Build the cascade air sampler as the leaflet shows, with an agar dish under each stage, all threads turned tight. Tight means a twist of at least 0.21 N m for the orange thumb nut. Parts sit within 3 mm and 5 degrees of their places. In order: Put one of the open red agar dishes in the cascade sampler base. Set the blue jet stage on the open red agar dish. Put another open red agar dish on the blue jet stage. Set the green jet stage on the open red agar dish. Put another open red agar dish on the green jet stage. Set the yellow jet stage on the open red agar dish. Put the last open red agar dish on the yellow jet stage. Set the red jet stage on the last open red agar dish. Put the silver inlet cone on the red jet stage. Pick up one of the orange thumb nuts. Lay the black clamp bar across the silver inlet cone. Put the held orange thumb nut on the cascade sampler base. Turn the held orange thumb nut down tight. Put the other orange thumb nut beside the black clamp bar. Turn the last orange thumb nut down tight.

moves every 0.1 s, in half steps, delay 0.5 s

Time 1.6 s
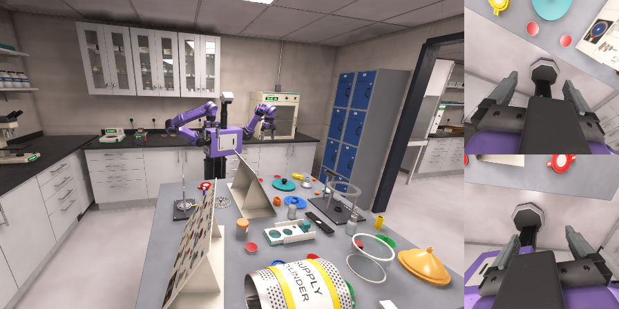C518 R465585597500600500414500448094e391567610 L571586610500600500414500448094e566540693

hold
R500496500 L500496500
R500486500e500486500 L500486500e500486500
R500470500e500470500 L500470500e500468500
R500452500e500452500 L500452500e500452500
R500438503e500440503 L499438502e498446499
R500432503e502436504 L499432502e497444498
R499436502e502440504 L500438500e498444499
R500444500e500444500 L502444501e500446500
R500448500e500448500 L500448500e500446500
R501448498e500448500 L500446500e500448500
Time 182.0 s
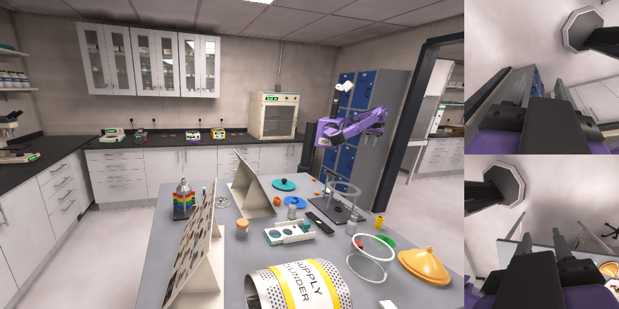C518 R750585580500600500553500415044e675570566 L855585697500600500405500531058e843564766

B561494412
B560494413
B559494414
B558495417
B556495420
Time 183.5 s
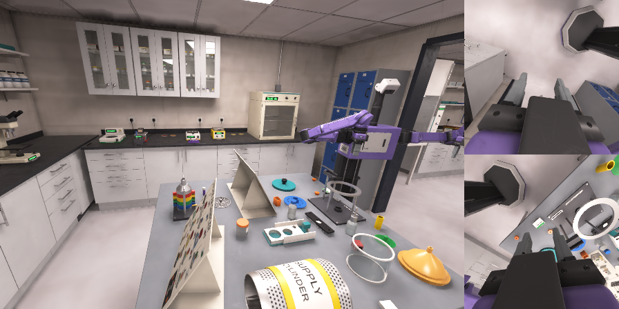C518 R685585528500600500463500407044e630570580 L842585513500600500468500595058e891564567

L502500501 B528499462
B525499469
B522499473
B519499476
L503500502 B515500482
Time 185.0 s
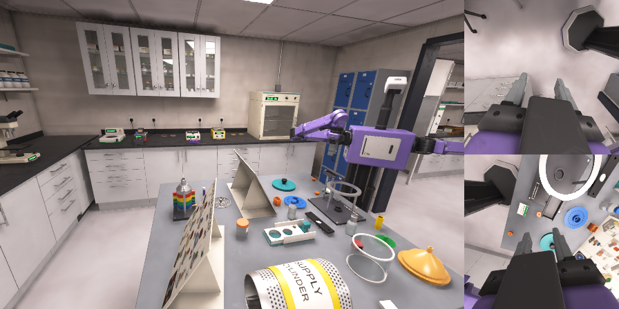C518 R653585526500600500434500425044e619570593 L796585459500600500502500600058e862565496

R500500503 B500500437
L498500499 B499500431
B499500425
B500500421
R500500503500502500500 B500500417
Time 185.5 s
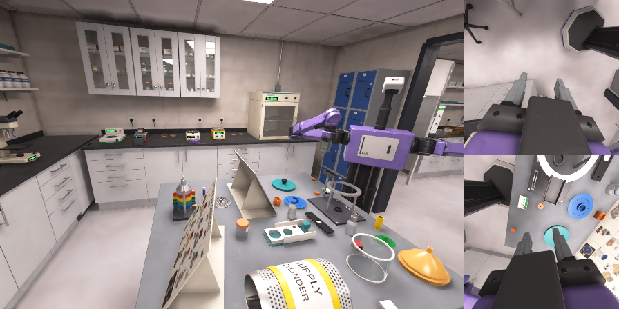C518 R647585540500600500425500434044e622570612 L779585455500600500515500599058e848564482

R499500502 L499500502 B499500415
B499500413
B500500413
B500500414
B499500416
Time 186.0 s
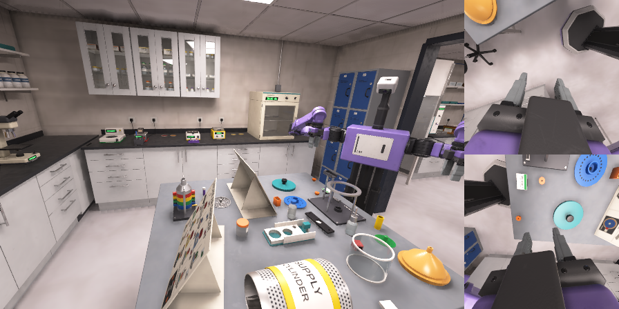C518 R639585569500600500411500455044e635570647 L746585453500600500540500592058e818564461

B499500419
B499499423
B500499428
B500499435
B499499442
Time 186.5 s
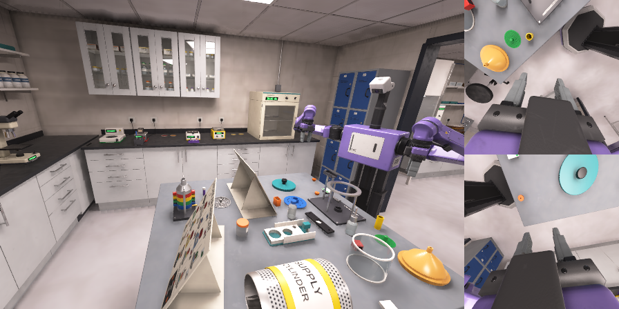C518 R641585605500600500401500485044e660570680 L707585462500600500566500575058e778564448

B499499450
B499499458
R501500498 L504500498 B500499467
R500500497 B500499477
R498500496500498500500 B500499486
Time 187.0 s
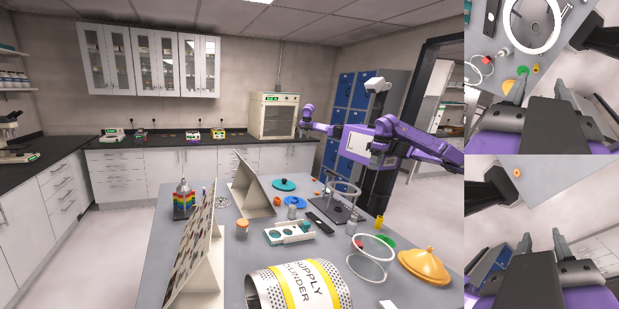C518 R650585634500600500401500511044e687570700 L678585479500600500583500556058e745564446

L501500496
hold
hold
hold
hold
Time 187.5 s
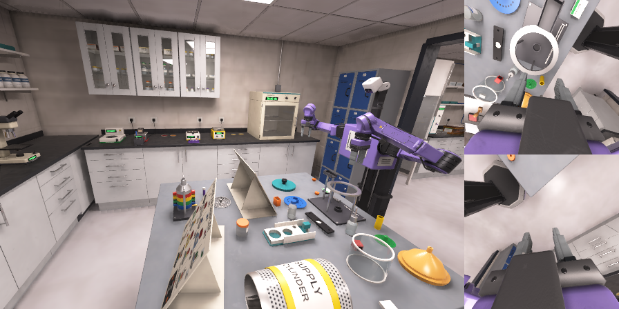C518 R658585646500600500403500523044e700570707 L666585489500600500589500545058e730564448

hold
B500500500
Re507488500
hold
Re513476503
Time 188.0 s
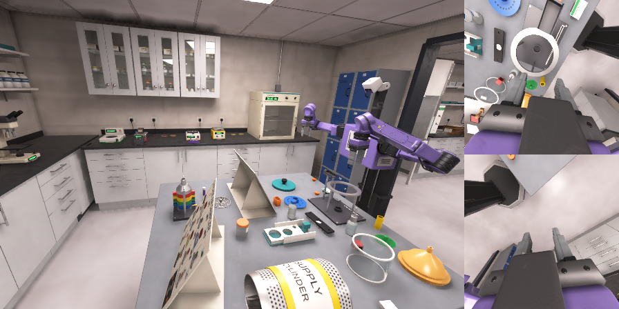C518 R658585646500600500403500523044e700570707 L666585489500600500589500545058e730564448

hold
Re515476504
hold
hold
hold
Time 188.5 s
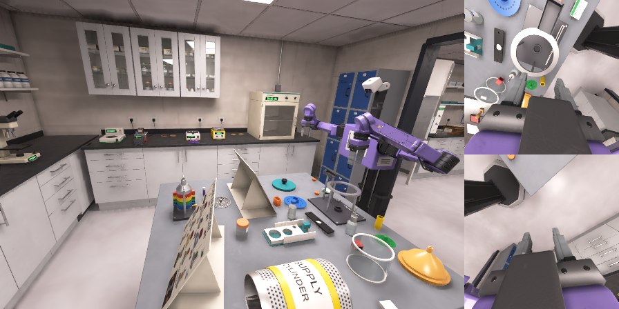C518 R658585646500600500403500523044e701568707 L666585489500600500589500545058e730565448

hold
R497500468498496499500
R494500432497492500500
R488500393496486499500
R485500371496484499500
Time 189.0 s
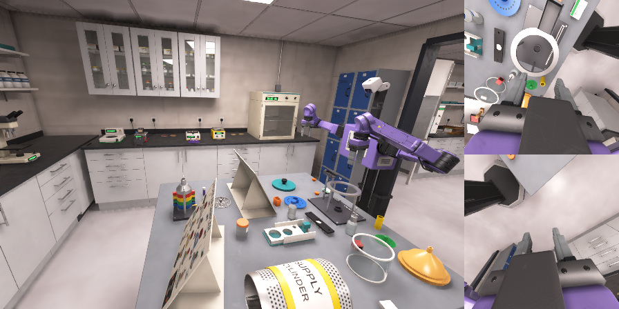C518 R658585646500600500403500523044e703565708 L666585489500600500589500545058e730565448

R485498358494482498500
R486498356493482500500
R486500356491482498500e404488404
R488502358491480498500e411498399
R488508360491480498500e419508395
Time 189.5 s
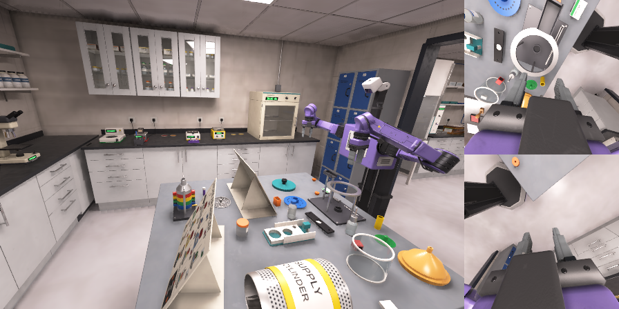C518 R657585635501600499402501518044e692562702 L666585489500600500589500545058e730565448

R489518363492480501500e428518393
R488532370492482501500e441528400
R489546379492482501500e450542404
R489562389492482501500e459558411
R490578397490482500500e467572417
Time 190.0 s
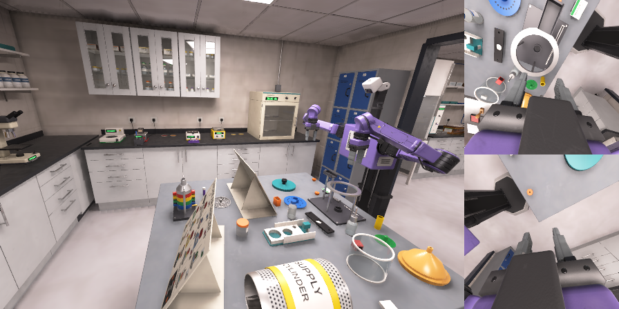C518 R654585605503600495400503505044e672559682 L666585489500600500589500545058e730564448

R492594406490482500500e479586426
R491606413492482501500e488596430
R493612417492482501500e497600435
R493618420492482501500e506602436
R493618420492482501500e513598437
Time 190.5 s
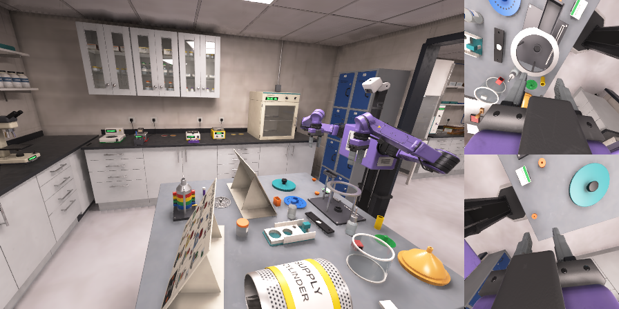C518 R652594579504600491400503491044e661568661 L666585489500600500589500545058e730565448

R492620418492482501500e521596433
R492620418492482501500e527590432
R492618421490482503500e531582433
R493606430492484504500e532568441
R495590441493486502500e529552449
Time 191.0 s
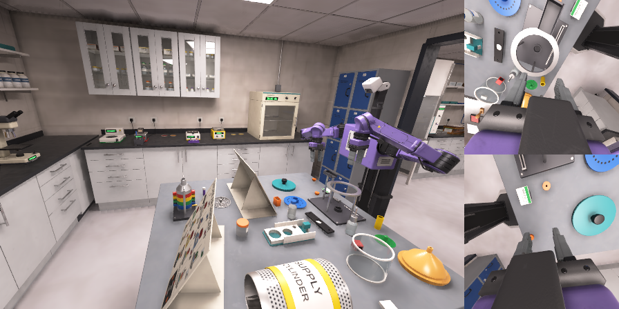C518 R650616561506599486403503478044e661587647 L665585489500600500589500545058e730565448

R498568456496490502500e522536461
R497548470496492502500
R499526484
R496512495
hold
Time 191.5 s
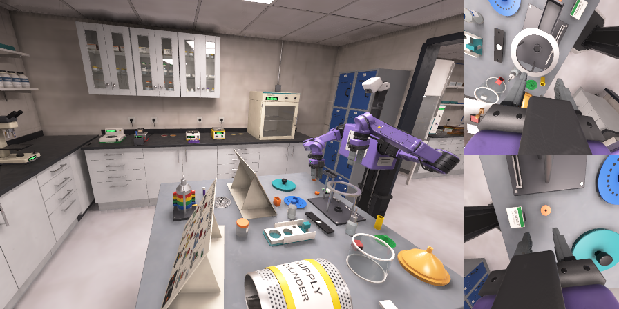C518 R649640544508598482406502465044e666603633 L665585489500600500589500545058e730564448

hold
hold
R503514487500500500492
R503530477
R504546475
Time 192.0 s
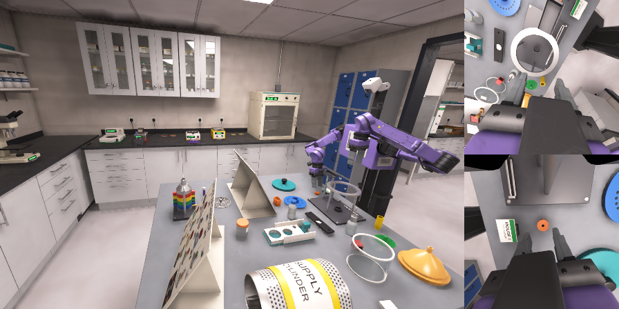C518 R648648539508598481408500461044e668606629 L665585489500600500589500545058e730565448

R501552486e518522483
R499544494
R500534500
R500518500
hold
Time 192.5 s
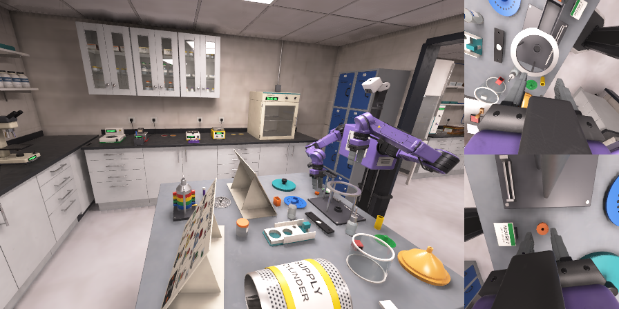C518 R649652537508598481408500461036e669607627 L666585489500600500589500545058e730565448

hold
hold
R499500502500500500484
hold
hold
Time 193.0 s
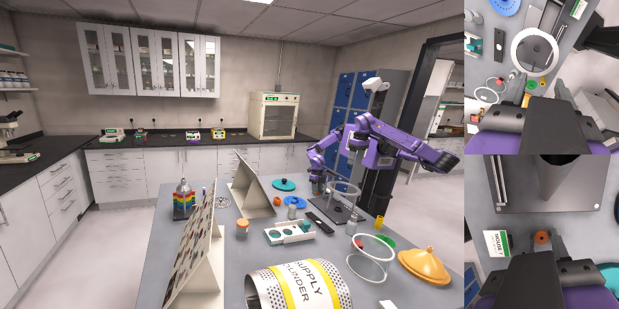C518 R649658536508598481408500461036e671610626 L665585489500600500589500545058e730564448

hold
hold
hold
hold
hold
R502494501500500500491 L497500498
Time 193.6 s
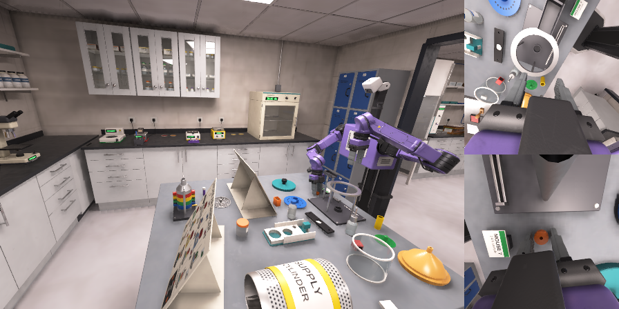C518 R648658536508598481408500461036e671610626 L666585489500600500589500545058e730565448

R502468501 L475500483
R500438503500502500500e486478505 L448500463500502500500
R497410518502506501500e476466515 L421502445500504500500
R495398536503510500500e471460531 L405508433500506500500
R492398564506516499500e467454553 L402518430e447502517
R492406587508520499500e468450571 L407532434499504502500
R490410603510524500500e471446581 L416548441499504502500
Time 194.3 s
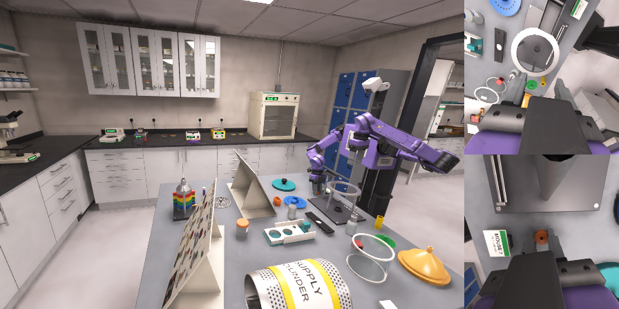C518 R649656536508598481408500461026e670608626 L664585487500600500589500545058e729564448

R489412607510526500500e475440586 L424562447499506502500
R488414609511526498500e480436585 L434580455499506502500
R489414607511526498500e486428585 L442596458
R489414607511526498500e493426585 L451612465498504503500
R489412607511526498500e500424586 L456622469498506503500
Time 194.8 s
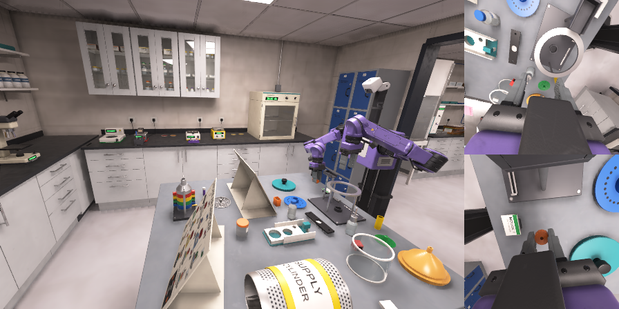C518 R647636547505598483404500470026e664599638 L645589474501600501591499542058e718566452

R489412607510526497500e507422583 L461628472
R488412609510526500500e514418581 L462628474500506503500
R488414609510528500500e522422577 L462630474500506503500
R490414608510528500500 L462628474
R490414608511528498500 L467616475499504502500
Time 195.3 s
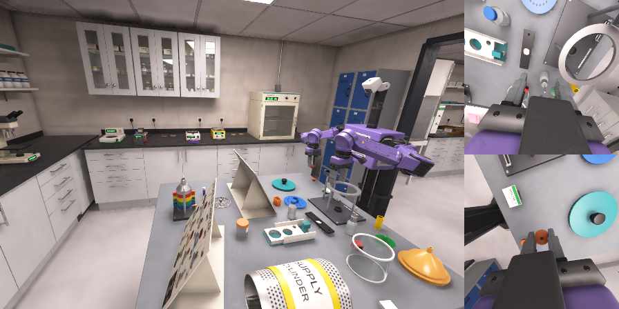C518 R645618569502599488401501489026e661585656 L632607465501600500592499539058e712575455

R489414607511526498500 L471598478499504502500
R490420598508524499500e539436558 L478572486
R491432584506520499500e534450544 L484550491
R496454555506514499500 L491526496
R498476529 L497512498
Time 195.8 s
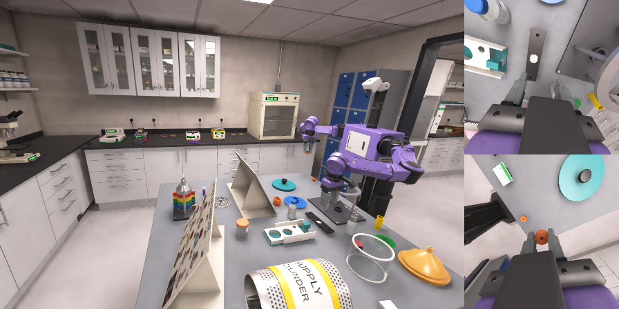C518 R642600591500600494400500509026e666569673 L624634459501600501594499535058e707585459

hold
hold
hold
hold
hold
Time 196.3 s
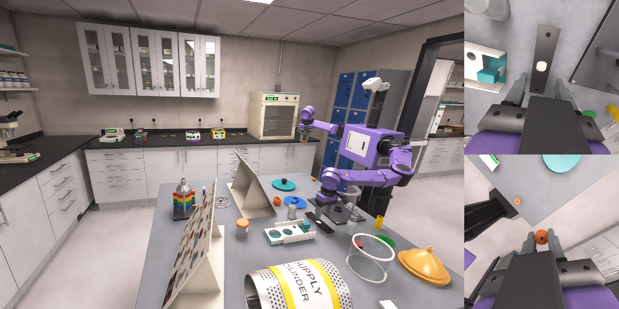C518 R640586609500600499403500523026e672559682 L620647456501600500594499533058e703588462

R500500500
L497508508
L491522518499502502500
L488538526
L490548520
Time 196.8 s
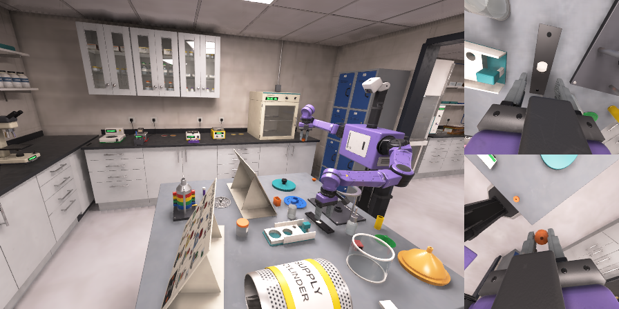C518 R640585609500600500403500524026e672558682 L620647456500600500594500533058e704588462

L494546511
L499538502e497520510
L502524501
L502512501
hold
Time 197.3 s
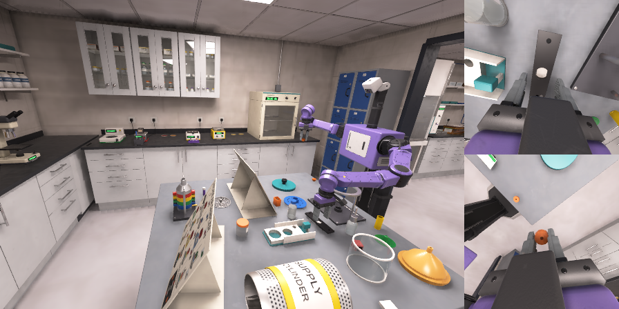C518 R640585609500600500403500524026e672558682 L618652459500600500595500533058e702590463

hold
hold
hold
L501500498500500500477
hold
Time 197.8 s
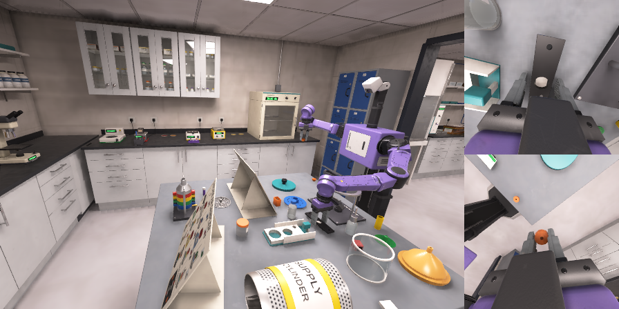C518 R640585609500600500403500524026e672558682 L618658460500600500595500533058e702593465

L500500500
hold
L500494500
L500470500500500500492
L500438500
L504404505500498500500
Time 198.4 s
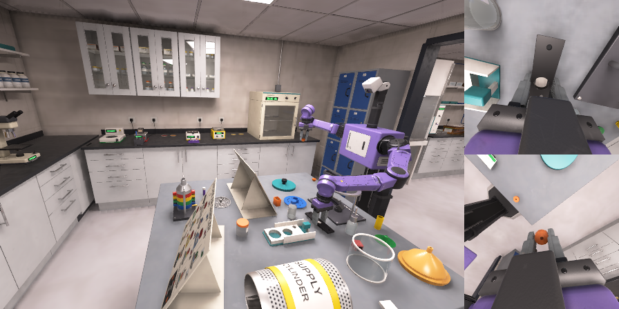C518 R640585609500600500403500524026e672558682 L618658460500600500595500533042e702593465

L509384512e510462480
L518374519500496500500e513458477
L523372525501496498500e516460479
L528372529501494498500e515456481
L530374530
L530374530501494498500
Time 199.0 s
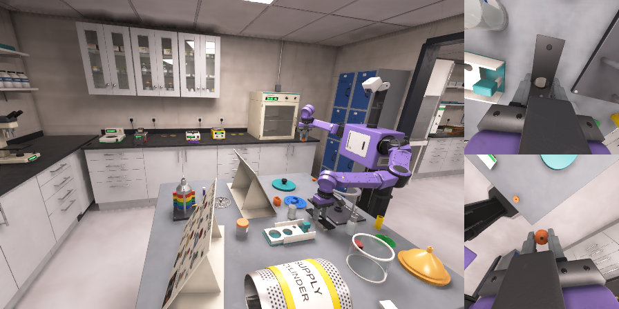C518 R640585609500600500403500524026e672558682 L618647460499600500594501533042e703587462

L530376530
L532378534501494498500
L535384537e509452494
L541396542501494498500e512456494
L546408548
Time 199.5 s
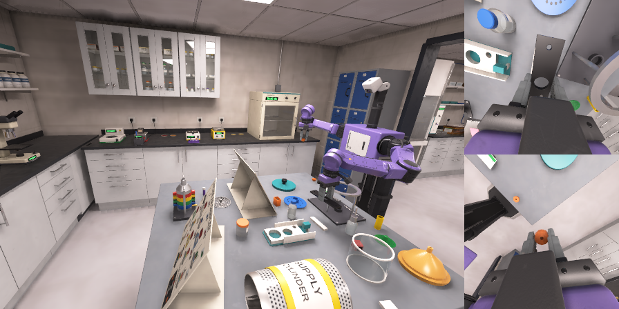C518 R640585609500600500403500524026e672558682 L623621465499600500593501536042e707578458

L555426557500494497500
L563438566500494497500
L571456575501494498500
L578470579501494498500
L576484578
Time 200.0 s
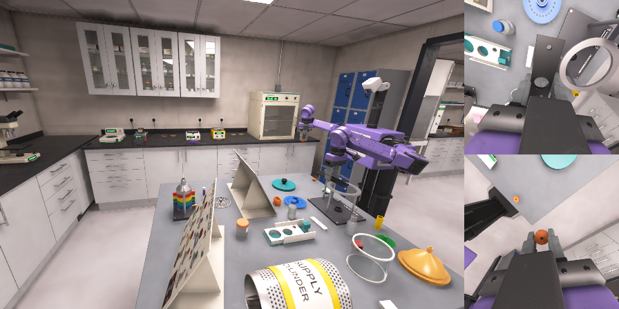C518 R640585609500600500403500524026e672558682 L631597473499600500592501540042e709568456

L569492571501496498500e523496490
L546498548e512500494
hold
hold
hold
